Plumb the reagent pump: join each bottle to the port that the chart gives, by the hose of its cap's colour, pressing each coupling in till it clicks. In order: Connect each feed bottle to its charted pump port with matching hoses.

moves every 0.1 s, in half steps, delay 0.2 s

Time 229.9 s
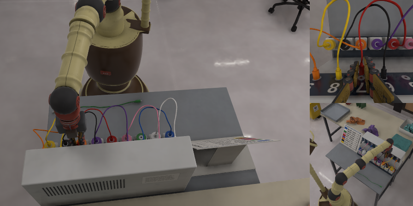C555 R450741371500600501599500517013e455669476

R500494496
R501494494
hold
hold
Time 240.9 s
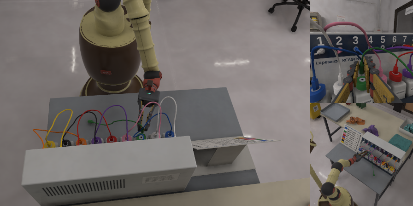C555 R510751395487499401401497513014e485670519

hold
hold
R496510502502500502500
R496522504504500502500
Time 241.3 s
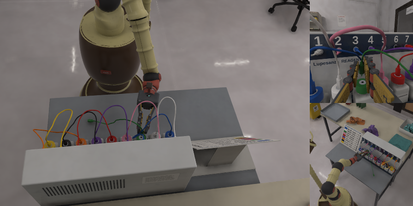C555 R509751395487499401401497513014e485670519

R496520504
R498510502
R498504502
R498504504
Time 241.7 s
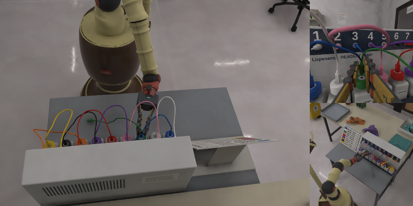C555 R509756395487500401401496513014e485671518

R498506504
R498508504
hold
hold
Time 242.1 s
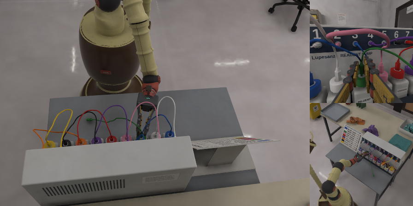C555 R509757395487499401401496513014e486672517

hold
hold
R498510504
R498514504
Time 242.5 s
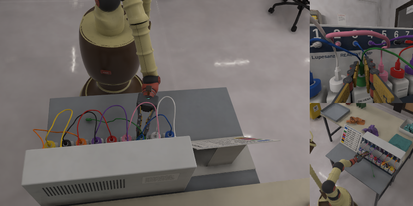C555 R509757395487499401401496513014e486673517

R498516504
R498518504
R496520504
R495524506
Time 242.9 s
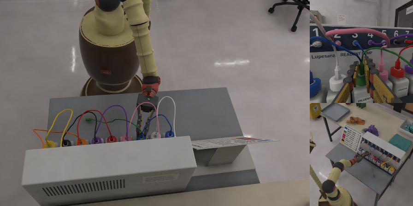C555 R509757395487498401401497513014e486674516

hold
hold
hold
hold
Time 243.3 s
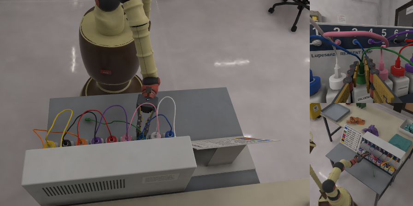C555 R509758395487498401401497513014e487675516

R498506504
R498500502506500501513
R498498502
hold
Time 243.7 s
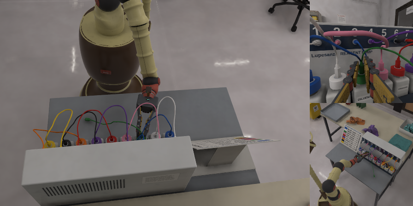C555 R509758395487499401401496513014e486674516

hold
hold
hold
R499494508
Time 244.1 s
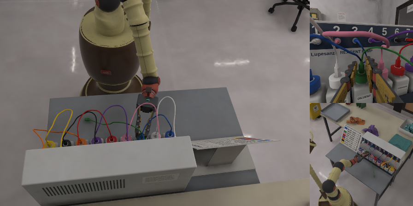C555 R509759395487501401401496513027e486673517

R501494534
R502490564498500498500
R497484596497502492500
R489478611494506483500
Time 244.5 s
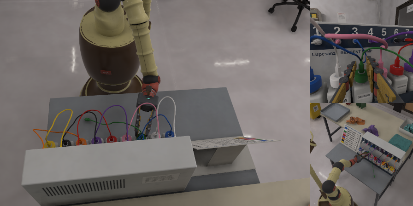C555 R509758402487501401401497513027e486671521

R474476608486518462500
R461474593475528441500
R451474572470536435500
R444472557470542437500
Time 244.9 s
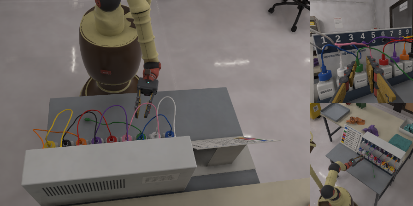C555 R506754422479497402404518521027e487665530

R441472545469548441500
R440472538467554445500
R441478531469558447500
R441482525469560451500
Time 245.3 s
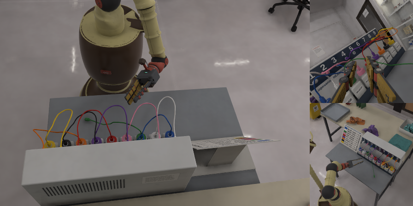C555 R494749433447493415431562537027e490666532

R444486521470564455500
R446490519470566457500
R448494517470566459500
R448498515472568459500
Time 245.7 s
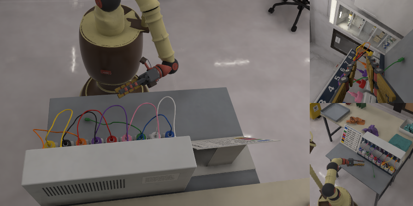C555 R483746438415501448476588541027e492668526

R451500511474568461500
R455502510474568461500
R457504508473568463500
R457504506475568463500
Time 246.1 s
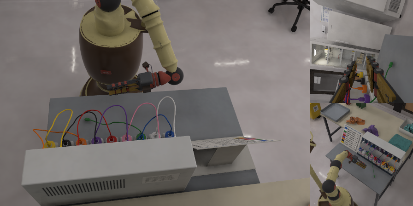C555 R471746441403525498524595518027e490669515

R459508504475568463500
R462510502473568463500
R464510503473568463500
R464510501473568463500
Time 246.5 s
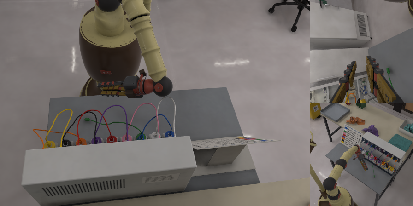C555 R464748442419548532547587486027e481668506

R466512499471566463500
R468512497469566465500
R468512495469566465500
R467514493469564465500
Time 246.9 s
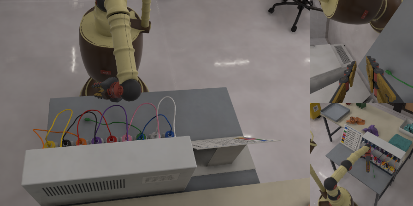C555 R457752441458574552550567445027e467664504

R467516493467564467500
R467516491465566469500
R467518491465566470500
R465518489465566470500
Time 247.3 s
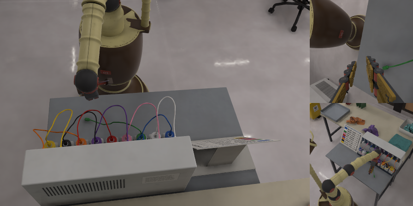C555 R451755439503591542527540412027e454661512

R463522488462566472500
R461526486464566476500
R459534484466564479500
R460544480469558483500
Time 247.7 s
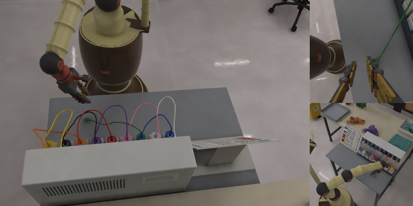C555 R442761436537593502478511403027e448659527

R470556481481536490500
R483560484
R495542489500502502500
R500514498500500502500
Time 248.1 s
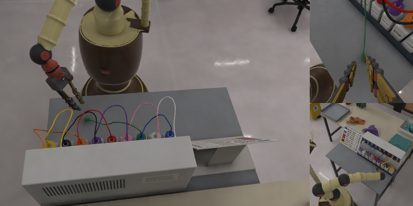C555 R436770431543588477452500412027e444660530

R502496504
hold
hold
hold
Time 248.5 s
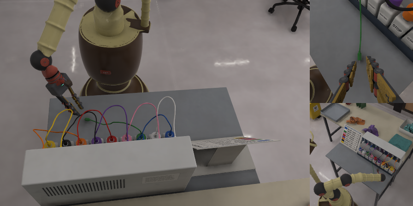C555 R435774431542588477452500412027e444661529

hold
R502498502
R502498502
hold
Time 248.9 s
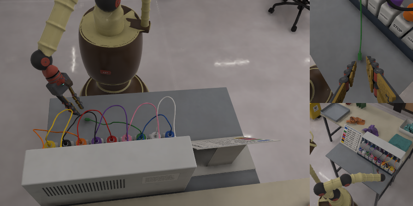C555 R435774430542588477452500412027e444661529

hold
R521518494498504496500
R542538486497508492500
R544546486497508492500
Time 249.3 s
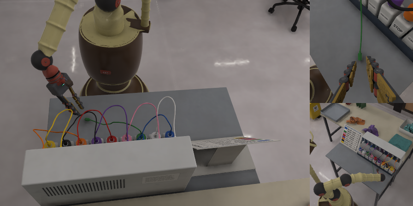C555 R437775430543587476451500413027e444661528

R535540487497506494500
R525532490
R517524494
R508512497
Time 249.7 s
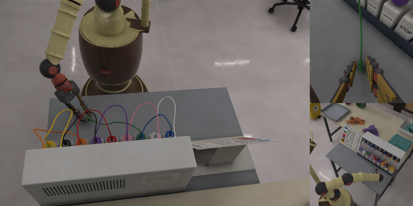C555 R445785427545585474448501415027e444664524

Re489462467
hold
R500496504500500500473
hold
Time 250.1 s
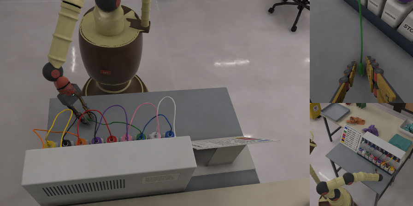C555 R446787426545585473448501415027e444663522

hold
hold
hold
hold
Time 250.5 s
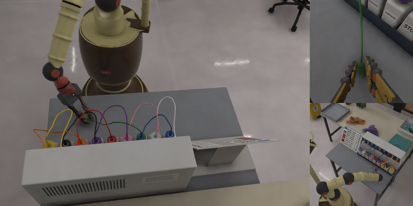C555 R446787426545585473448501415014e444663522

hold
hold
hold
hold
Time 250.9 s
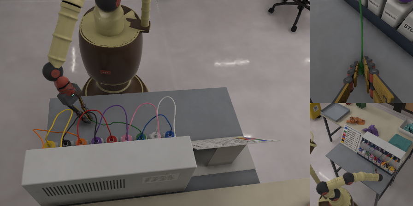C555 R446787426545585473448501415013e444663522

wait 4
R500496502
hold
hold
R495466510
R496436520500498500500
R516416538498488504500
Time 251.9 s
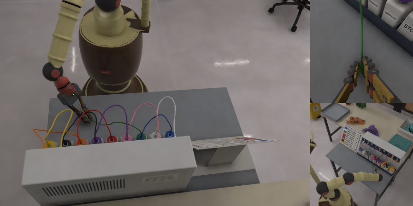C555 R446785427545585473448501415012e444662524

R547418553495476506500
R577432558495462510500
R593448557493450513500
R586440542493442513500
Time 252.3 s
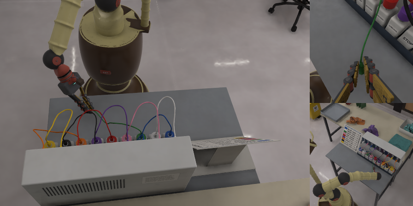C555 R454769436545586477462495408012e451652536

R568420529493440513500
R547408515491438515500
R535406507491438515500
R524406500491440515500
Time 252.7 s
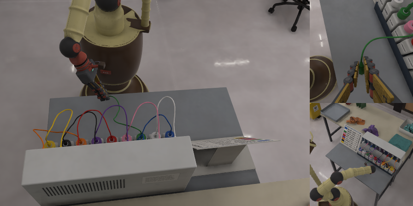C555 R469754443542590489505486401012e456646543

R517406494491440515500
R515408485491438515500
R514412475491440515500
R512420463491440515500
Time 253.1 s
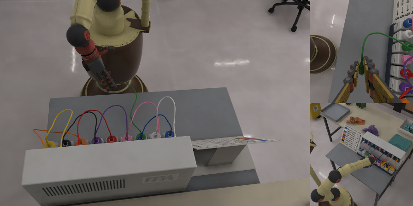C555 R473737442535594498543482412012e458640542

R511426451491440515500
R510438437489440515500
R509448423489442515500
R506462412489442515500
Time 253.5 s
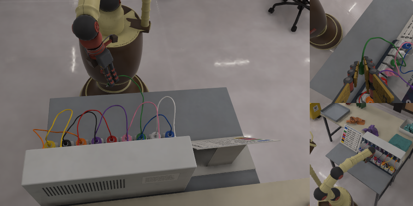C555 R477719430521598505583485446012e460638531

R505476402489442515500
R504490394487442515500
R503502386487444515500
R503524386489452513500
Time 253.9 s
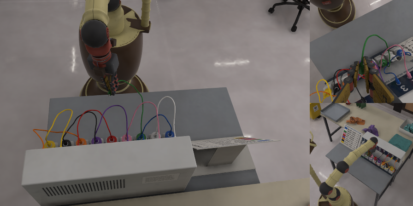C555 R478714409508600504599492488012e463641511

R505546390489464509500
R503570406491480505500
R501584426
R503584452
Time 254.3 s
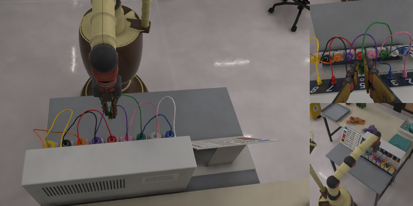C555 R479724385500600500599500515012e467652490

R501568472496500500500
R501536490
R498510502
R498496504
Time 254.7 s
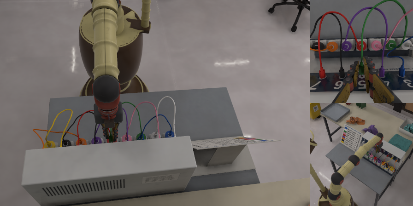C555 R480739377500600499599500516012e468660483

hold
hold
hold
hold
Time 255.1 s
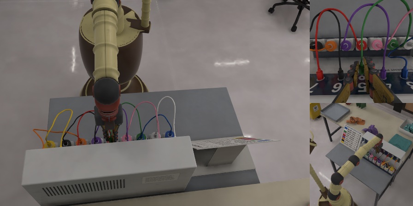C555 R480739377500600498599500516012e468660483

R498496504
hold
hold
hold
R498504498
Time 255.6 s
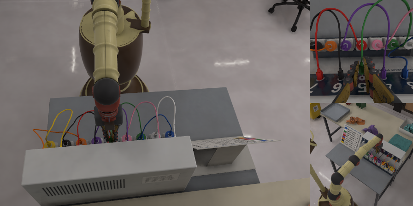C555 R480739377500600499599500516012e468660483

R501508492500498498500
R501506490
R501500492
R498496496498500500500
R498494496
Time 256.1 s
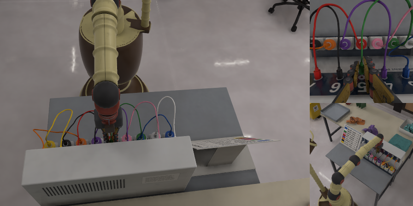C555 R480741375501600499599499517012e468662481

R498496496
R499494494
hold
hold
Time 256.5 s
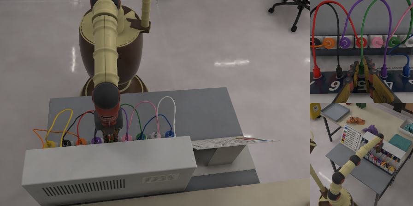C555 R480740374501600499599499517012e468663480

hold
R499494494
R499494492
R499494490
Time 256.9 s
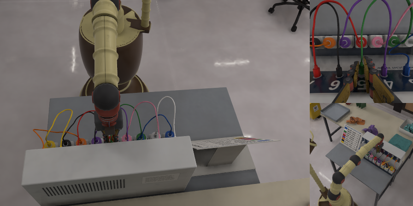C555 R480740374501600499599499517012e468663479

R501494488
R501492488
R499492486
hold
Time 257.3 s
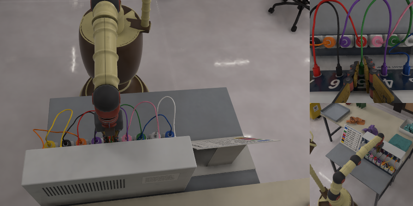C555 R480740372501600500599499517012e468665477

R499492494
hold
hold
R498494498
R498496502496500500515
